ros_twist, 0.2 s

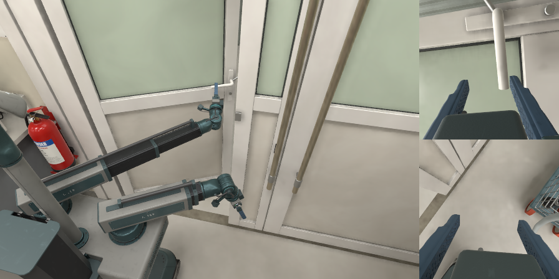R 303 -588 827, 17 -27 -95, -86 -52 -1, 80. L 856 -351 1086, 97 20 14, 13 7 -99, 56. Camera -356 -621 1921, 69 18 -70, 23 -97 -2

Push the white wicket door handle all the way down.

right_twist: {linear: {x: -0.002, y: 0.001, z: -0.065}, angular: {x: -0.04, y: -0.03, z: 0.00}}
right_gripper: {position: 0.080}
left_twist: {linear: {x: 0.003, y: 0.000, z: -0.076}, angular: {x: 0.00, y: 0.00, z: 0.00}}
left_gripper: {position: 0.056}
